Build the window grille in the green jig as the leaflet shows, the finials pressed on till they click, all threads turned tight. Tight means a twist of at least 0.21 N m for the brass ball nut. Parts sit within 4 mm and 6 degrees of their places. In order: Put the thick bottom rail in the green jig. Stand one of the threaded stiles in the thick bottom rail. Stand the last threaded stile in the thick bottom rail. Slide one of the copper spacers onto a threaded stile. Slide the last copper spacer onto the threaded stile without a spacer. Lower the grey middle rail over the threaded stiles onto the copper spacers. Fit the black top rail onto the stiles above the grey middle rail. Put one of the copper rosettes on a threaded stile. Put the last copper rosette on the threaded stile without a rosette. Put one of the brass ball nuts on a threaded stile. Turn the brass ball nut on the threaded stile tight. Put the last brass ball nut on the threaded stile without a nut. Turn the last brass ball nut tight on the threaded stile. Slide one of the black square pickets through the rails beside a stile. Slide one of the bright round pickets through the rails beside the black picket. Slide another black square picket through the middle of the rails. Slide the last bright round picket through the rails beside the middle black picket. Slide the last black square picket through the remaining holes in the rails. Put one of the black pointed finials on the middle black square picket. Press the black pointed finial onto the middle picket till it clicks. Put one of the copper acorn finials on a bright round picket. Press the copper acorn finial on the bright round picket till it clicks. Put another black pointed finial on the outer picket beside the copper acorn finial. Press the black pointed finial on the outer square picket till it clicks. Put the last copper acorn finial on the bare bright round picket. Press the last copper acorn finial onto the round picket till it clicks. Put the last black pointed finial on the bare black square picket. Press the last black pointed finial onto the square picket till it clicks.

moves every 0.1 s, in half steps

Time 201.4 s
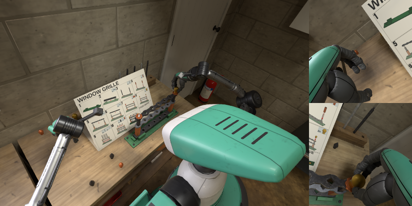C545 R559645426498600498455501590020t513531624i525565625m506565625r490543556l478542551e650630401 L445648338500600501572501430039t515480624i524426626m507426625r490460566l479461559e460622238

R503494499500504500500
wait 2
Rt510527489i497484494m500486494
Rt503509498i499494499m500495499
Rt500499500i500501500m500501500
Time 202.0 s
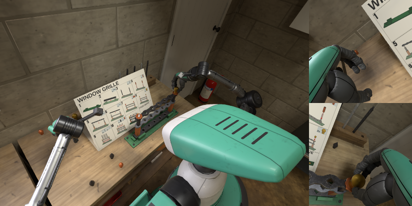C545 R559645426498600498456501590021t513530624i525565625m507566625r490543556l478542551e650630401 L445648338500600501572501430039t515480624i524426626m507426625r490460566l479461559e460622238

R501494498t500499500
Rt500499499i499502499m500502499
Rt500499499i500502499m500502499
Rt501494500i500506500m500505500r500499501l500499501
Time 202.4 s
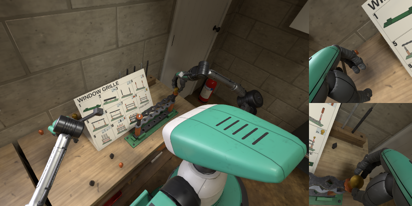C545 R559644426497600498457501590026t513528624i525568625m506569625r490543556l478542551e650628401 L445648338500600501572501430039t515480624i524426626m507426625r490460566l479461559e460622238

Rt501493500m500506500r500499502
Rt501495501i499502501m500504500r500498506l501498505
Rt501498500m500499500r500499504l501499504
Ri499499500m500498500r500497504l501498504
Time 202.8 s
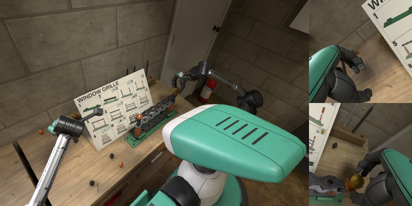C545 R559644426498600498457501590036t514521624i524572626m506573625r490541561l478540555e650628401 L445648338500600501572501430039t515480624i524426626m507426625r490460566l479461559e460622238

Rr500498503l500500504
Rr500499503
hold
Rr500500502l501500501
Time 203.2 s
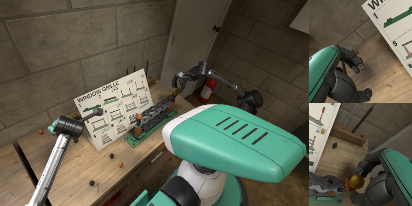C545 R559644426498600498457501590035t514522624i524571625m506572625r490539564l478539559e650628401 L445648338500600501572501430039t515480624i524426626m507426625r490460566l479461559e460622238

Rr500501502
hold
R500500500
R500502500
hold
R500502500
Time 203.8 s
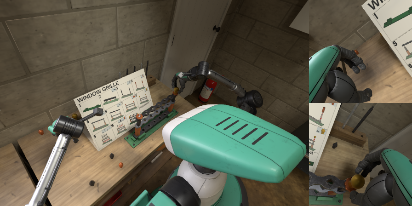C545 R559645426498600498457501590035t514522624i524571625m506572625r490540566l479539559e650629401 L445648338500600501572501430039t515480624i524426626m507426625r490460566l479461559e460622238

hold
hold
R500478500 L494498508499508502500
R499456502500498500500 L487496520498516503500
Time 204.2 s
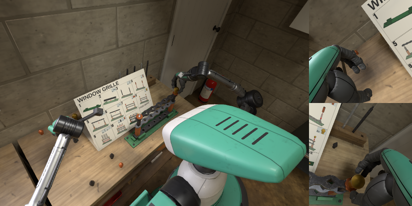C545 R559644426498600497457501590035t514522624i524571625m506572625r490540566l479539559e650627401 L444648339500600501570501429039t515480624i524426626m507426625r490460566l479461559e460622238

R494442508500492500500 L472500539497526508500
R487442523502482501500 L458506556496532509500
R479448553502472501500 L446510570496536509500
R473458580502466501500 L441514574498538511500e486496560
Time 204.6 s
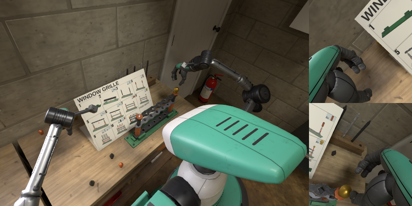C545 R557632431498600498446500584035t515522624i524571625m506572625r490540566l479539559e649615398 L436649349495600499553502415039t515480624i524426626m507426625r490460566l479461559e457622247

R476482590502466501500 L442518572499538512500e489498560
R482504584503470502500 L446520570501538513500e491504561
R489518563502478504500 L451524566501538513500e493510558
R495520540502484504500 L453524563501538513500
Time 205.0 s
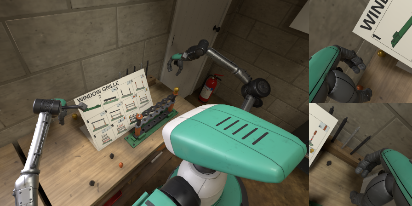C545 R552631448497600499430499571035t515522624i524572625m506572625r490540566l479539559e645609399 L424653364487599500528504404039t515480624i524426626m507426625r490460566l479461559e455622260

R498514518 L459528557501536513500
L466530554504536512500
R500500500 L471536550506538513500
L477538549506538513500
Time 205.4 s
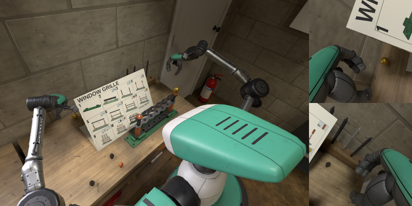C545 R552633450496600499427498569035t515522624i524572625m506572625r490540566l479539559e645611400 L416659376479598506501506400039t515480624i524426626m507426625r490460566l479461559e455627273

L486542550505538511500
L494546549505538511500
L502552547507538512500
L510556545509536511500
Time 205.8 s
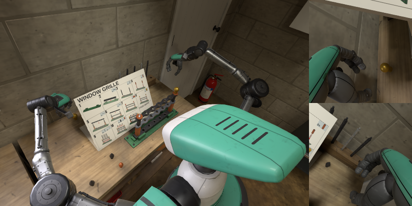C545 R552633450496600499427498569035t515522624i524572625m506572625r490540566l479539559e645611400 L415669386475596516472509404039t515480624i524426626m507426625r490460566l479461559e457634284

L519560544508534510500
L524558540506530509500
L522548532506520506500e513522528
L517536521
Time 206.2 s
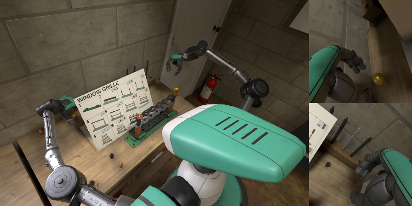C545 R552633451496600499427498569035t515522624i524572625m506572625r490540566l479539559e645611400 L419681395474593526453511413039t515480624i524426626m507426625r490460566l479461559e460641292

L509520508502502501500
hold
hold
hold
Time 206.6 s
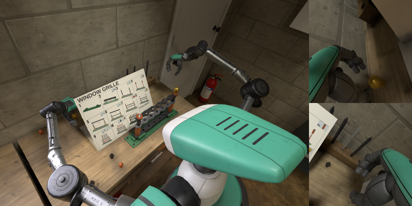C545 R552633450496600499427498569035t515522624i524572625m506572625r490540566l479539559e645611400 L420683397474593527452511413039t515480624i524426626m507426625r490460566l479461559e460642293

L497514505497502501500
L493530507496502499500
L496544507496502499500
L496546502
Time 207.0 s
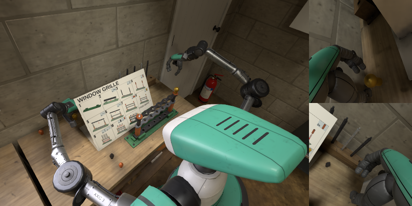C545 R552633450496600499427498569035t515522624i524572625m506572625r490540566l479539559e645611400 L419689398475594525451510414039t515480624i524426626m507426625r490460566l479461559e463644298

L500544500
L501532498
R501498498 L501518498
hold
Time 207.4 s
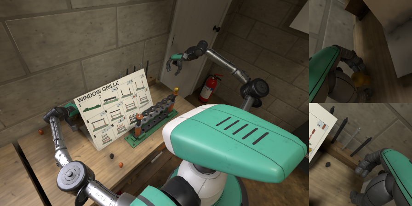C545 R552633450496600499427498569035t515522624i524572625m506572625r490540566l479539559e645611400 L419696398475594525451509414039t515480624i524426626m507426625r490460566l479461559e464647299

L500500500
hold
Lt500497500i500504500m500503500
Lt500495500i500506500m500505500
Li500506500m500505500
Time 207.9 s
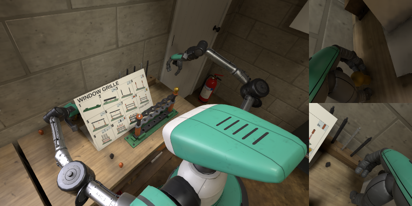C545 R552633450496600499427498569035t515522624i524572625m506572625r490540566l479539559e645611400 L419696398475594525451509414034t515478624i524430626m507428625r490460566l479461559e464647299

Lt500496500i500506500m500505500
Lt499496500i500506500m500505500
Li500506500m500506500
Lt500496500i500506500m500506500
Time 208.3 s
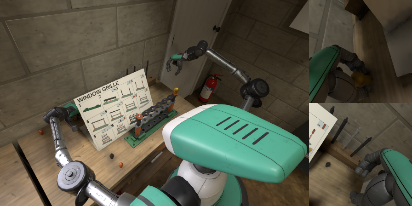C545 R552633450496600499427498569035t515522624i524572625m506572625r490540566l479539559e645611400 L419696398475594525451509414022t515473624i524437626m507435626r490460566l479461559e464647299

Lt500496500i500506500m500506500
Lt500496500i500506500m500506500
Lt500496500i500507500m500506500
Lt500496499i499503499m500502499
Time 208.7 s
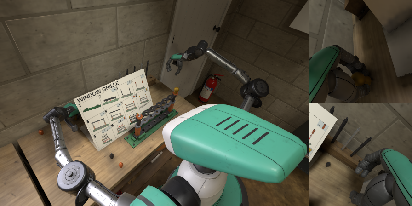C545 R552633450496600499427498569035t515522624i524572625m506572625r490540566l479539559e645611400 L419696398475594525451509414014t515471625i525443626m507441626r490460566l479461559e464647299

Lt501489497i498504498m499504497r500500498l500499498
Lt502482494i498506496m499506496r500500497l501500497
Lt502482494i498508496m499507496l501500497
Li498510497m500508497r500500497l501499497
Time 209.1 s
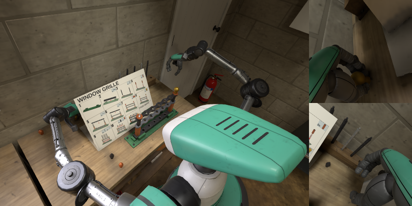C545 R552633450496600499427498569035t515522624i524572625m506572625r490540566l479539559e645611400 L419696398475594525451509414010t515468624i524443625m506442625r490460563l479461557e464647299

Li498510497r500500497l501500498
Ll500500498
Lr500500497l500500498
hold
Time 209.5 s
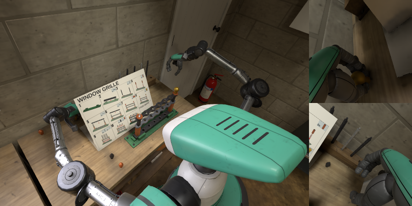C545 R552633450496600499427498569035t515522624i524572625m506572625r490540566l479539559e645611400 L419696398475594525451509414010t515468624i524444626m507442625r490460560l479460554e464647299

Ll501501502
Ll501501502
hold
Ll501501502
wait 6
L499484494
L499468487
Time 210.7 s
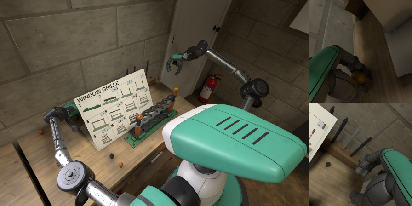C545 R552633450496600499427498569035t515522624i524572625m506572625r490540566l479539559e645611400 L419695397475594524451509414010t515468624i524444626m507442625r490460559l480462556e463647298

L496456466
L496454445498500499500e469478431
L495448425498500496500e467474416
L499442415498500496500
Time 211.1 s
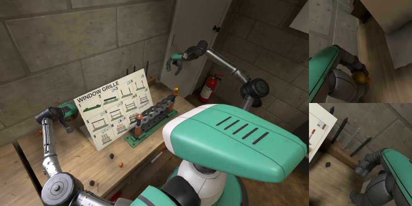C545 R552633450496600499427498569035t515522624i524572625m506572625r490540566l479539559e645610400 L418686387475594524451509413010t515468624i524444626m507442625r490460559l480462556e457642285

L507438411498500496500
L513432412
L521428418498500496500
L529426421496502495500
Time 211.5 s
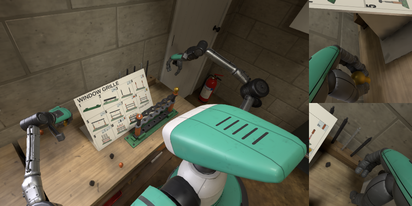C545 R552633450496600499427498569035t515522624i524572625m506572625r490540566l479539559e645611400 L420673369477595523451509413010t515468624i524444626m507442625r490460559l480462556e454638265

L541424428495502497500e503470430
L551424435495500497500e506470437
L563426448496500495500e509472443
L574428458
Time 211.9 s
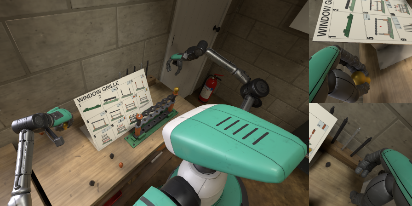C545 R552633450496600499427498569035t515522624i524572625m506572625r490540566l479539559e645611400 L431658355479596520451508413010t515468624i524444626m507442625r490460559l480462556e455632251

L584434472496502495500
L591438486
L599448499496500495500
L603456508
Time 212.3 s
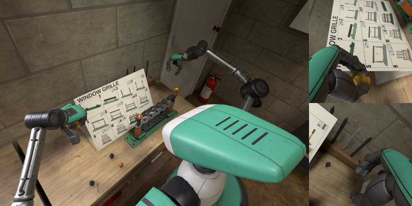C545 R552633450496600499427498569035t515522624i524572625m506572625r490540566l479539559e645611400 L449646351481596518451507413010t515468624i524444626m507442625r490460559l480462556e457629246

L603464518498500496500
L603470526498500496500e497472529
L604480531498500496500
L605486537497502498500
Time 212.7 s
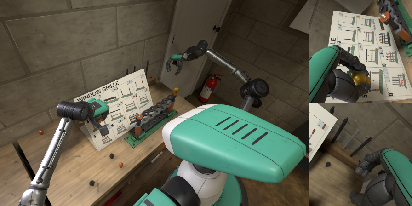C545 R552633450496600499427498569035t515522624i524572625m506572625r490540566l479539559e645611400 L471640356483597516452506412010t515468624i524444626m507442625r490460559l480462556e456624252

L603492540497502498500
L601496543499500497500
L599504547499500497500e503474564
L596508547499500497500
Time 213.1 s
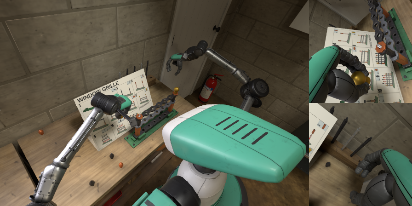C545 R552633450496600499427498569035t515522624i524572625m506572625r490540566l479539559e645611400 L492640366484598515452505413010t515468624i524444626m507442625r490460559l480462556e456619265

L588512544499500497500
L577516539499500497500
L557516531
L537512520
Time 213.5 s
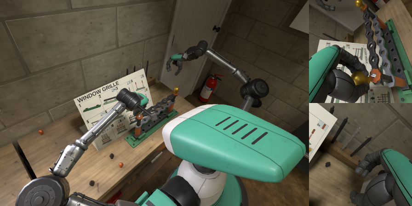C545 R552633450496600499427498569035t515522624i524572625m506572625r490540566l479539559e645611400 L508643374485598514452505412010t515468624i524444626m507442625r490460559l480462556e458616278

L521508509
hold
hold
hold
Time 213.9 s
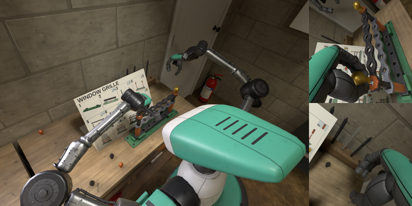C545 R552633450496600499427498569035t515522624i524572625m506572625r490540566l479539559e645611400 L510644375485598514452505412010t515468624i524444626m507442625r490460559l480462556e458616281

hold
hold
L497500501
L497504501503500499500
L497508501
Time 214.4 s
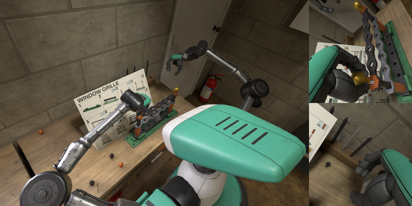C545 R552633450496600499427498569035t515522624i524572625m506572625r490540566l479539559e645611400 L510645376486598515452506413010t515468624i524444626m507442625r490460559l480462556e458616280

L498510499
L501508498
L501508498e501496496
L500498500
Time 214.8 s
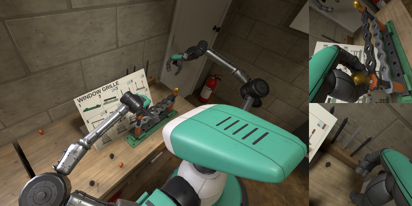C545 R552633450496600499427498569035t515522624i524572625m506572625r490540566l479539559e645611400 L510646375486598516452507413010t515468624i524444626m507442625r490460559l480462556e458617279

Le501500503
L500500500
hold
hold
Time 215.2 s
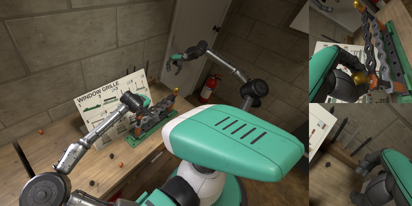C545 R552633450496600499427498569035t515522624i524572625m506572625r490540566l479539559e645611400 L510646376486598515452506413010t515468624i524444626m507442625r490460559l480462556e458617280

hold
hold
L500496500
L500492500
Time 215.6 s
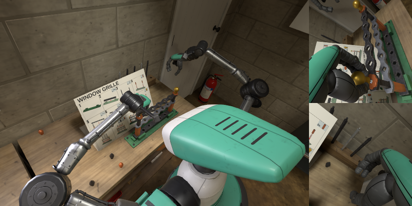C545 R552633450496600499427498569035t515522624i524572625m506572625r490540566l479539559e645611400 L510646375486598515452506413010t515468624i524444626m507442625r490460559l480462556e458617280

L503492499
L504496498
L504500498
L501504498
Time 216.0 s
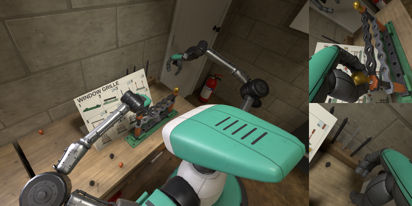C545 R552633450496600499427498569035t515522624i524572625m506572625r490540566l479539559e645611400 L510645375486598515452507413010t515468624i524444626m507442625r490460559l480462556e458617280

L501508498
L501510498
L501510498
L500510500
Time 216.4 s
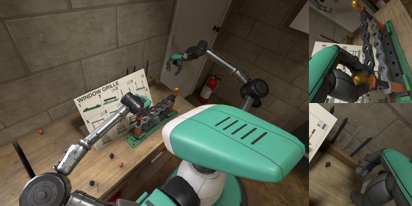C545 R552633450496600499427498569035t515522624i524572625m506572625r490540566l479539559e645611400 L510648375486598515452507413010t515467624i524444626m507442625r490460559l480462556e458618280

L500510500
L501510498
L501510498
L500498500
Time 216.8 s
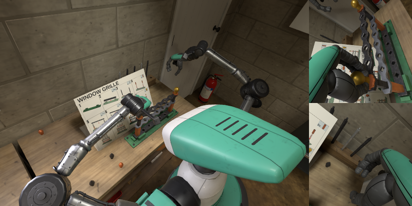C545 R552633450496600499427498569035t515522624i524572625m506572625r490540566l479539559e645611400 L510648375486598516452507413009t515467624i524444625m507442625r490460559l480462556e458618279

hold
hold
hold
hold
